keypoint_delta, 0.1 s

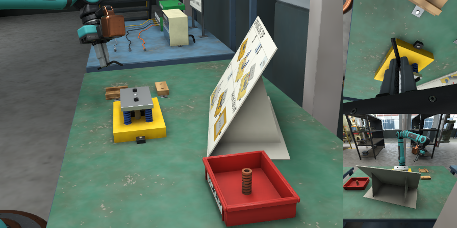R -233 322 1235, 21 91 -35, 68 12 72, 5. Camera 465, -2 38 92, 100 6 0

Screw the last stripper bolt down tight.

R485507529514510532511501521
